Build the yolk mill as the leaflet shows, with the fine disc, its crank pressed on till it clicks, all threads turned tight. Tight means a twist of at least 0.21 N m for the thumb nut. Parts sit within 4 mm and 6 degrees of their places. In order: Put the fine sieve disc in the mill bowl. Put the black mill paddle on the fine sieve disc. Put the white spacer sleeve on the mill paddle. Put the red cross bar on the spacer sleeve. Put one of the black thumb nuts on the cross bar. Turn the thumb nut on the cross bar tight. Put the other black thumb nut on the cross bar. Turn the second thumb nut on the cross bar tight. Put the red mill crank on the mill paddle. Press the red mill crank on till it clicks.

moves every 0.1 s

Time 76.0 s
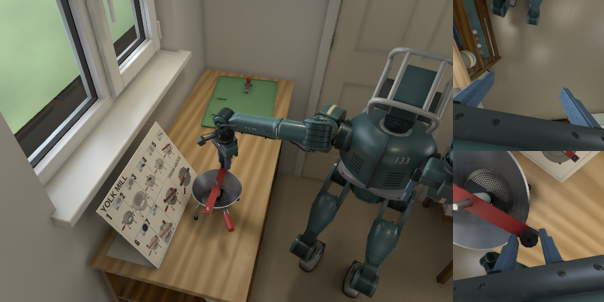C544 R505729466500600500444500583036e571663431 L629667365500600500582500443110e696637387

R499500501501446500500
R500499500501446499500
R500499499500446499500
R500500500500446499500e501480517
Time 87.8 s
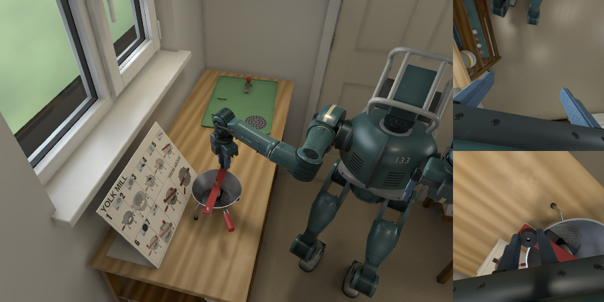C544 R505730466501600500549499413028e566686422 L629667365500600500582500443110e696637387

R500502499500528501510
R500502499500513501508
hold
hold
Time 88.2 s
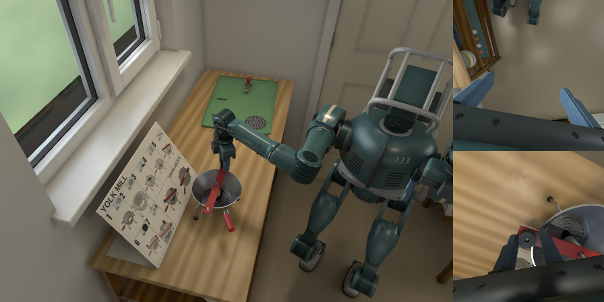C544 R505730465500600499532499405036e566688422 L629667365500600500582500443110e696637387

R500499501501493500500
R500500501501481500500
R500500500500467500500
R500500500500455499500e503488502
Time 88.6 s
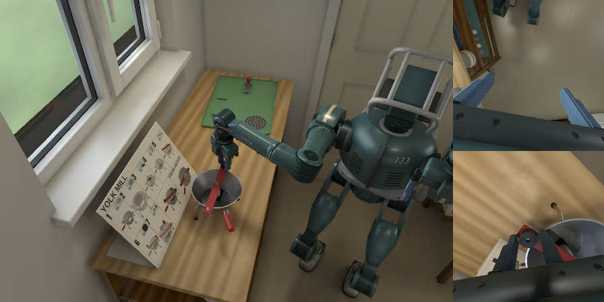C544 R505730465500600500561500421036e566687422 L629667365500600500582500443110e696637387

R500500500500448499500
R500499500500446500500
R500500500500447500500
R500500500500447499500
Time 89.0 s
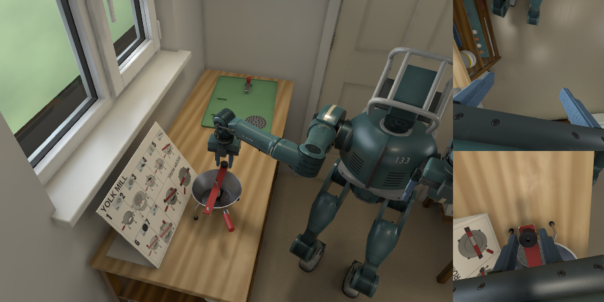C544 R505730465500600500599500486036e567682423 L629667365500600500582500443110e696637387

R500500500500446499500e503486504
R500500500500446500500
R500499500500446500500
R500499500500446500500
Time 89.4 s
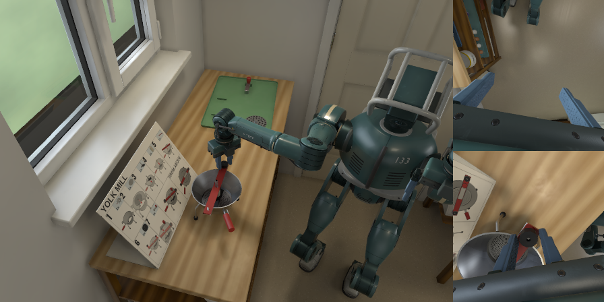C544 R505730465500600500581500559036e569677424 L629667365500600500582500443110e696637387

R500500500501446500500
R500500500501446500500e503484506
R500500500500446499500
R500500500500446499500
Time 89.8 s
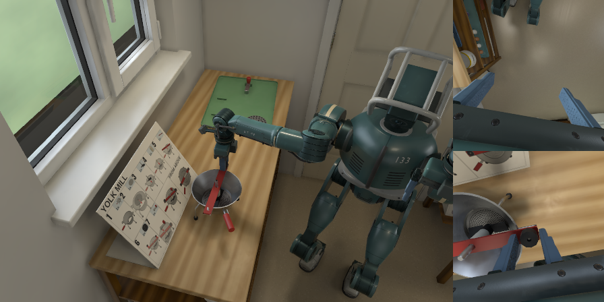C544 R505730466500600500516500599036e570670427 L629667365500600500582500443110e696637387

R500500500500447499500
R500499500500447500500
R500500501500446500500e503483510
R500500500500446500500
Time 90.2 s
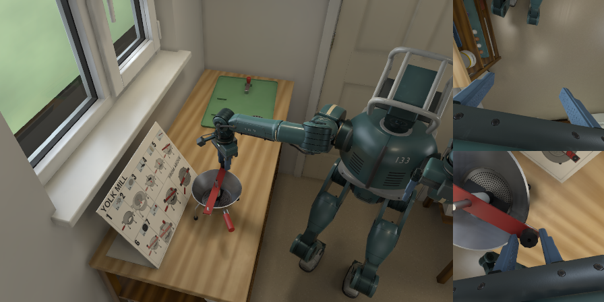C544 R505730466500600500443500582036e571664430 L629667365500600500582500443110e696637387

R499500500500446499500
R500499500500446499500
R500500500500446500500
R500500500500446500500e503481515
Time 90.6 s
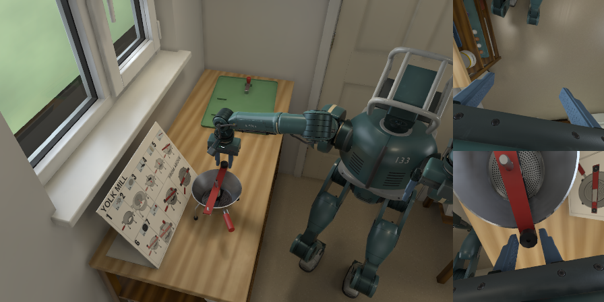C544 R505730465500600500402500519036e572658435 L629667365500600500582500443110e696637387

R500500500501447500500
R500499500500447500500
R500499500500451499500
R500500500500459499500
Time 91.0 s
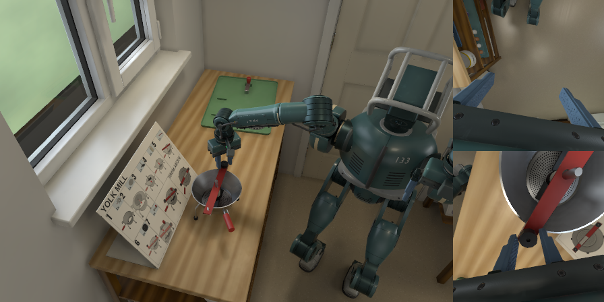C544 R505730465500600500410500455036e572650441 L629667365500600500582500443110e696637387

R499500500500472500500
R500500500500487500500
hold
R500500500
hold
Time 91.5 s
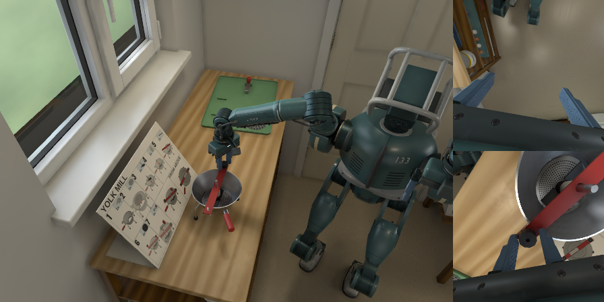C544 R505730465500600500425500434036e572648444 L629667365500600500582500443110e696637387

R500500500500500500464
hold
hold
hold
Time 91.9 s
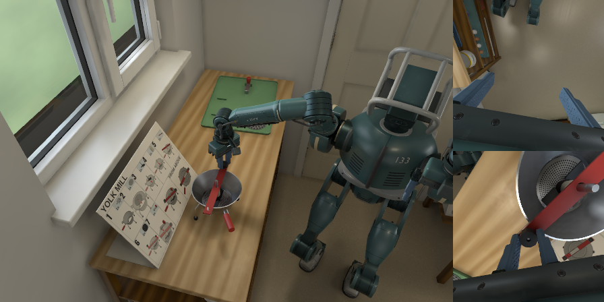C544 R505730466500600500425500434028e572648444 L629667365500600500582500443110e696637387

R500500500500508500500
R500500500500521500500
R500500500500536501500
R500500499500548501500
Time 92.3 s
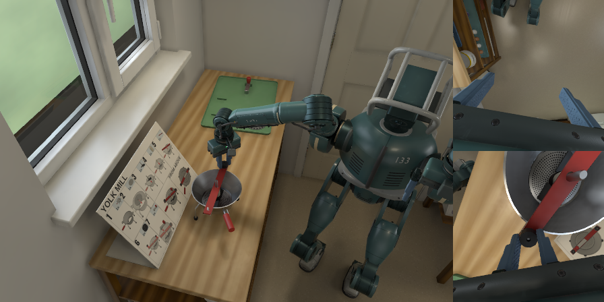C544 R505730466500600500409500458028e572651441 L629667365500600500582500443110e696637387

R500501499500554501500
R500501499500557501500
R500501500500558501500
R500501500500558501500
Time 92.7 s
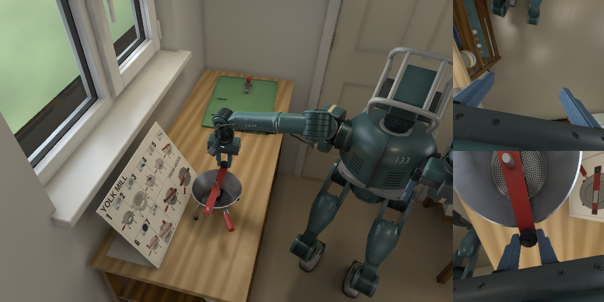C544 R505730466501600500406501535028e571659434 L629667365500600500582500443110e696637387

R500501499500558502500
R500501499501558502500e500516489
R499501499501557501500
R500501500500557501500
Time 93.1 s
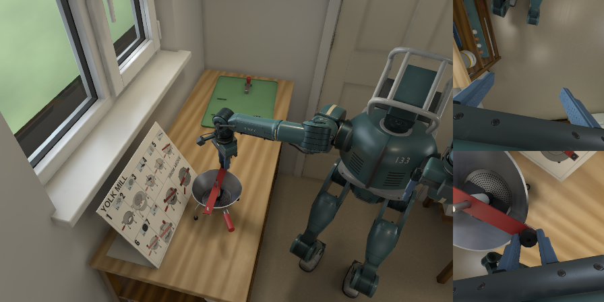C544 R505730466501600499454501589028e570665430 L629667365500600500582500443110e696637387

R500501500501557501500
R500501499501558501500
R500501499501558501500
R500501499501558501500
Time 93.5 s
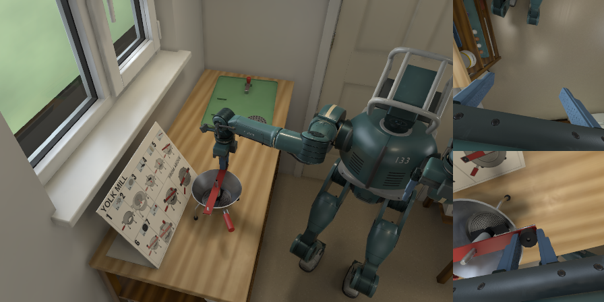C544 R505730466500600499543500590028e569673426 L629667365500600500582500443110e696637387

R500502499500557500500e498512495
R500502499500557500500
R500502499500558500500
R500502499500558501500
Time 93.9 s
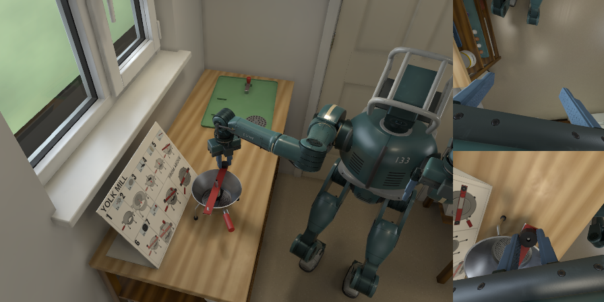C544 R505730466500600500596500529028e568678424 L629667365500600500582500443110e696637387

R500503499500556501500
R500503499500552501500
R500504499500546501500
R500504499500540501500e499508498
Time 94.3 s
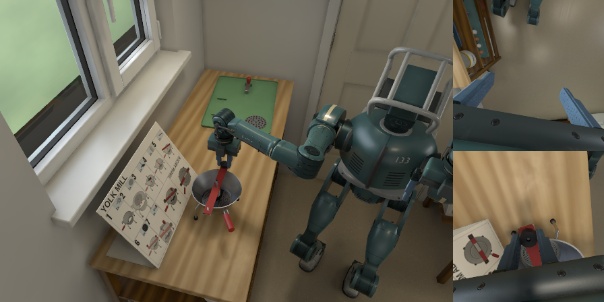C544 R505730466500600500590500457028e567684422 L629667365500600500582500443110e696637387

R500505499500533501500e501505498
R500505499500524501500
R500505499500515500500
R500505499500507500500
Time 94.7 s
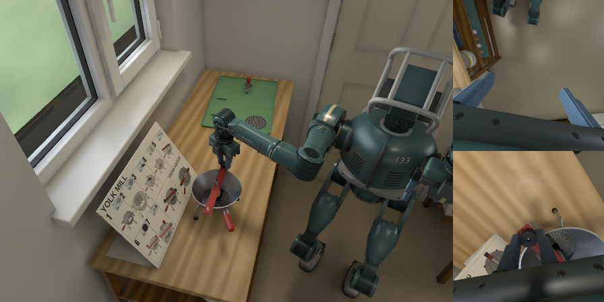C544 R505730466500600500570500429028e566685422 L629667365500600500582500443110e696637387

hold
hold
R500505499500507500500
R500505499500514500500
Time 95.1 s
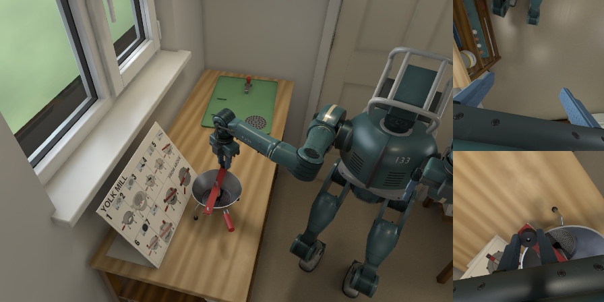C544 R505730466500600500564500424028e566686422 L629667365500600500582500443110e696637387

R500505499500520500500
R500505499500523500500
R500505499500525500500
R500505499500526501500
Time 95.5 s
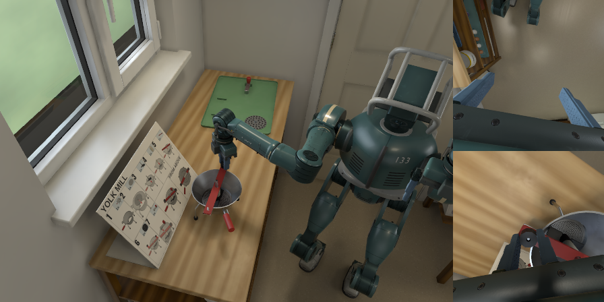C544 R505730466500600500538500408028e566688422 L629667365500600500582500443110e696637387

R500505499500526500500
R500505500499525500500
R501505500499521500500
R501504500500516500500
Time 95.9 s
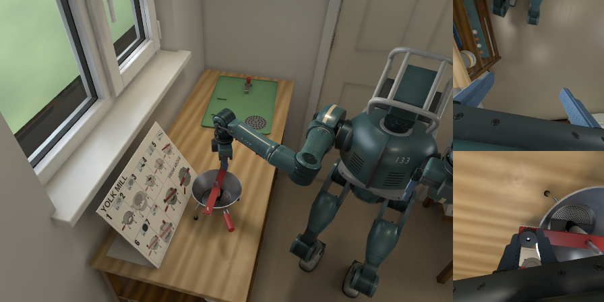C544 R505730466499600500509500400027e565690422 L629667365500600500582500443110e696637387

R501504499500510499500
hold
hold
R501504499500508499500
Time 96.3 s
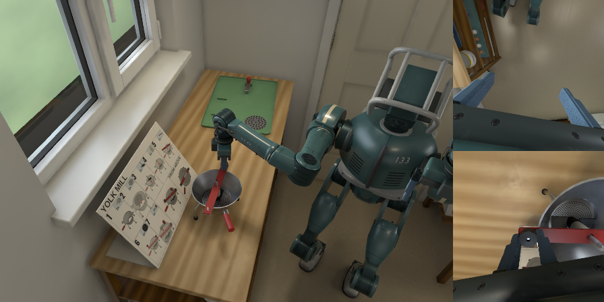C544 R505730466499600500498500400027e565690422 L629667365500600500582500443110e696637387

R501504499500515499500
R501504499500518500500
R501504499500516500500
R501504499500511500500
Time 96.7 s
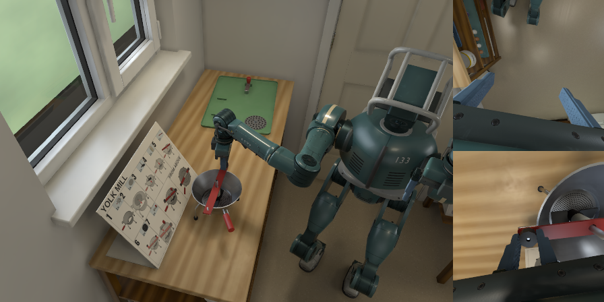C544 R505730466499600500479500402027e565691421 L629667365500600500582500443110e696637387

R500504500
hold
R500504500500502499500
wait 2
R500503500
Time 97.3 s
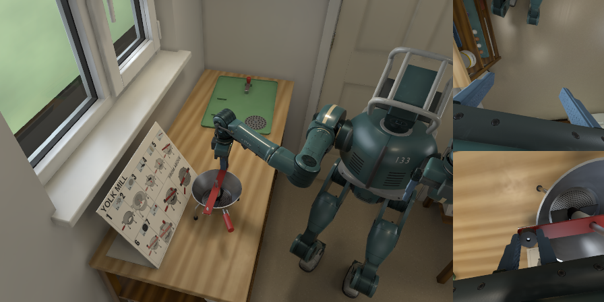C544 R505730466499600500476500403027e565691421 L629667365500600500582500443110e696637387

R500502500500502499517
hold
R500501500
hold
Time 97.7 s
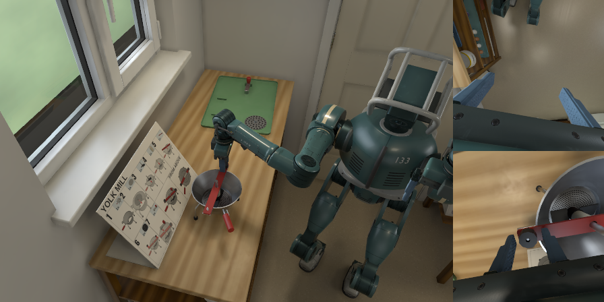C544 R505731465500600500475500403044e565692421 L629667365500600500582500443110e696637387

R500498500
R500491501
R500483504500499500500e499488503
R502478519500494500500e493481508
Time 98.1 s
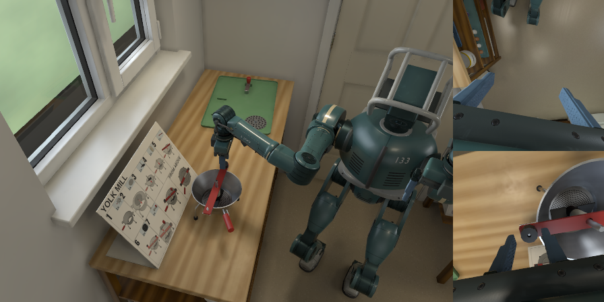C544 R505726467500600500476500403044e564689422 L629667365500600500582500443110e696637387

R504477536500488500500e487478513
R506488552500482500500e479480518
R507502561500479500500e474485521
R507510565500478500500e471484526
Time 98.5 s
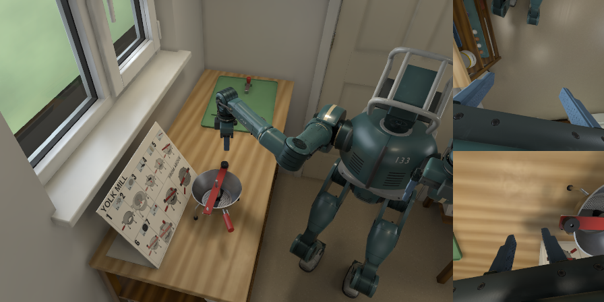C544 R508722485500600499498499400044e557681429 L629667365500600500582500443110e696637387

R507511566501478500500
R508510565501478500500
R508510565501477500500
R508510566501477500500
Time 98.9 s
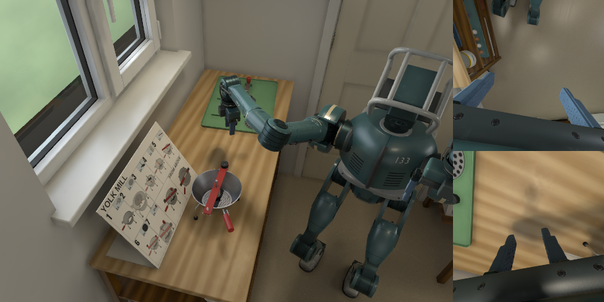C544 R512728515500600499533499406044e544675444 L629667365500600500582500443110e696637387

R507510566501477500500
R507510566501478500500e476485554
R507510566501478500500e480487558
R507510565501478500500e483492559
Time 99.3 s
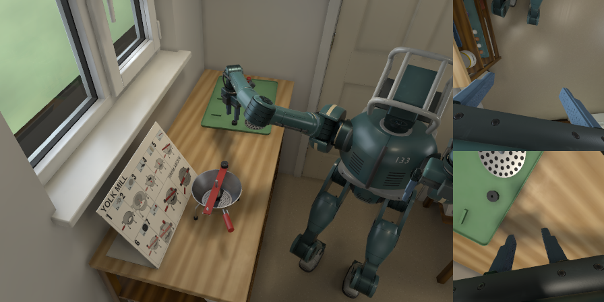C544 R516732543500600499561499421044e534669466 L629667365500600500582500443110e696637387

R507514564501478500500e486497559
R506525556501481500500
R504537546501484500500
R502542529501490500500
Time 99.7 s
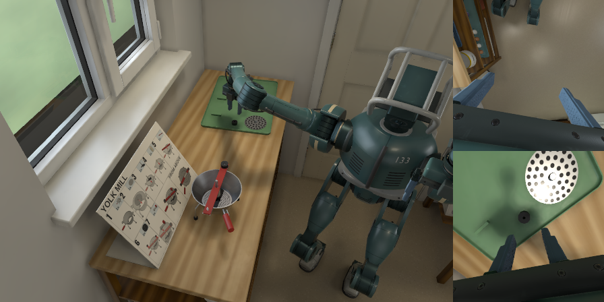C544 R519744564500600499579499439044e529670489 L629667365500600500582500443110e696637387

R500540514501495500500
R499530505
R499519501
R500508500
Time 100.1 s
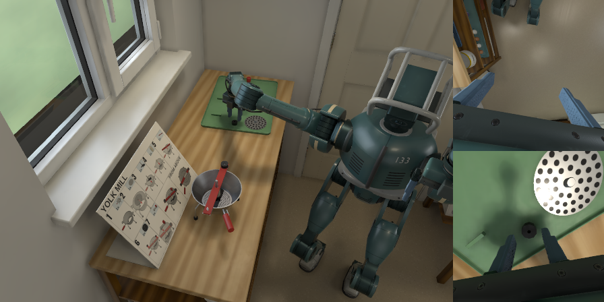C544 R519756566500600500581500441044e527674495 L629667365500600500582500443110e696637387

hold
R500500500
hold
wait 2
R500502500500505500500
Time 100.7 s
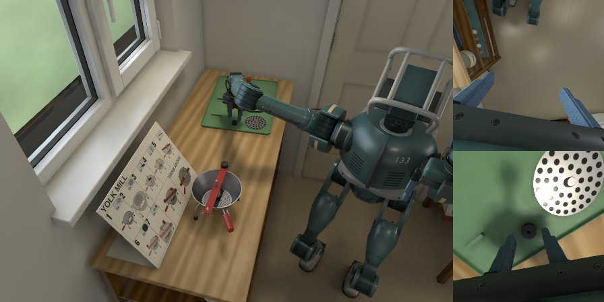C544 R519756566500600500581500441044e527674495 L629667365500600500582500443110e696637387

R500505500500511500500
R500510500500516500500
R500513499500517501500
R499513499500512501500
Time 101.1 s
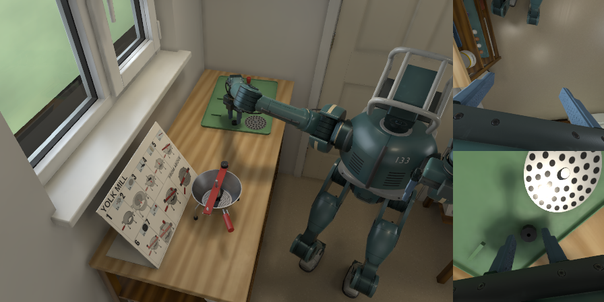C544 R519759566500600500567500426044e526677495 L629667365500600500582500443110e696637387

R500511500500505500460
R500507500500501500460
R500504500500500500461
hold
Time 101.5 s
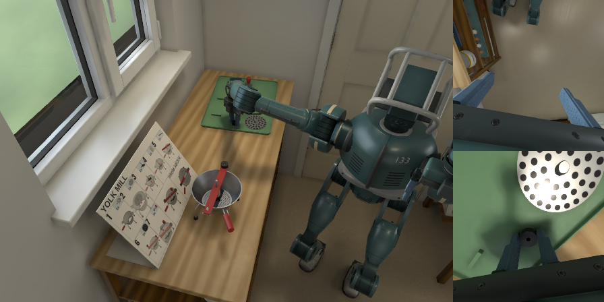C544 R519762566500600500564500423028e526678496 L629667365500600500582500443110e696637387

hold
hold
R500493500
R500482499
R499464496500496500500
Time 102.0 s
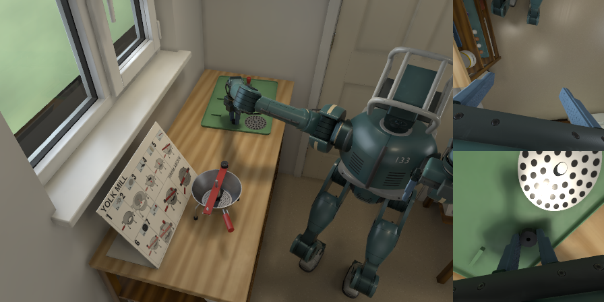C544 R519759566500600500564500423028e526677495 L629667365500600500582500443110e696637387

R499451491500491500500
R496447479500479500500
R494453467500467499500e517471467
R493467456500456499500
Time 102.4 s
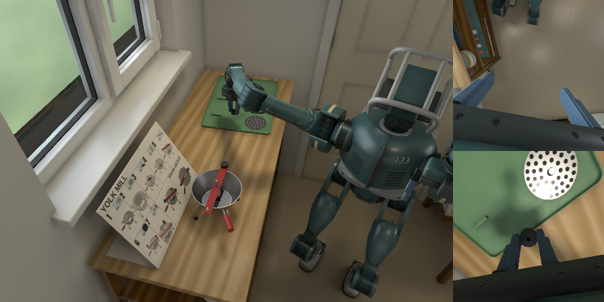C544 R517739558500600500583501444028e530667484 L629667365500600500582500443110e696637387

R493480452500451499500
R492489450499449499500
R491491449499448499500
R491492449500448499500
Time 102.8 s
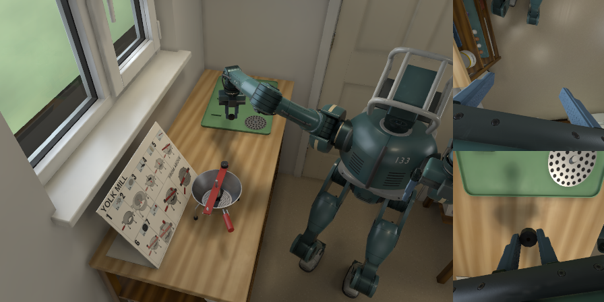C544 R514732537500600500599500513028e540658469 L629667365500600500582500443110e696637387

R492492449500448499500
R492491449500449499500e532481477
R491491450500449499500
R491491450500448499500
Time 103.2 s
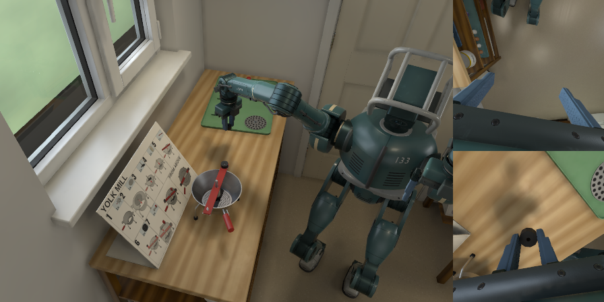C544 R510729516500600500564500577028e553651458 L629667365500600500582500443110e696637387

R491492450500448499500
R492491449499449500500
R492491449499449500500
R491491449499448499500e522488499
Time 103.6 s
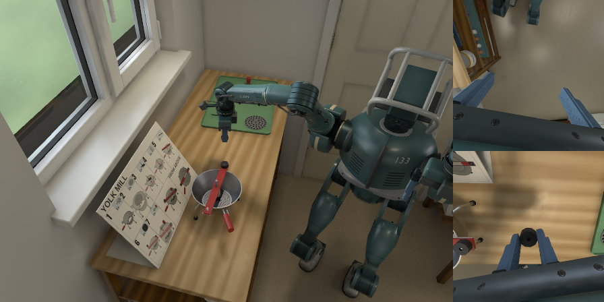C544 R506725495500600500494500600028e564646453 L629667365500600500582500443110e696637387

R491491449500448499500e518490502
R491491450500449500500
R492491450500449500500
R492491449499449499500
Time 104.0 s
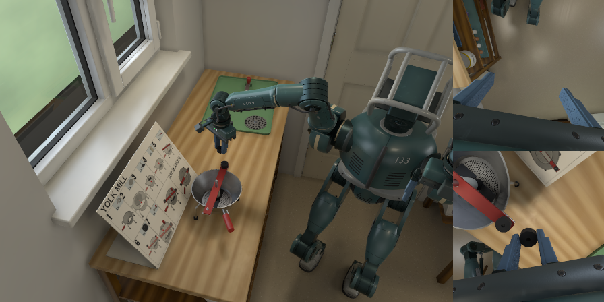C544 R502721474500600501428499569028e571643453 L629667365500600500582500443110e696637387

R492492449499449499500
R492492449500448499500
R492492450500448500500e497505493
R491491450500449500500e496512482
